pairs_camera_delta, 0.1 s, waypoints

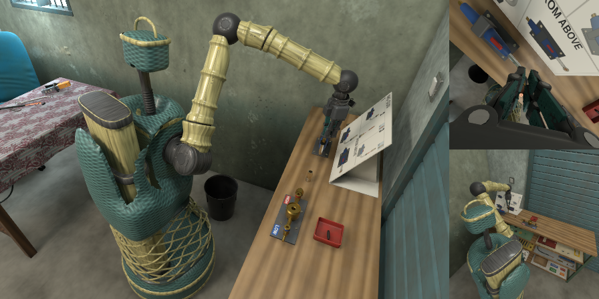R 439 -70 1166, 0 76 65, 10 64 -76, 9. Base. Camera 856, 0 -78 -63

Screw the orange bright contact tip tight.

position x=-3 y=+7 z=-5 rotation rx=-0.6 ry=+27.3 rz=+23.0 grip=-9 | base forward=+0 left=+0 turn_left=+0.0
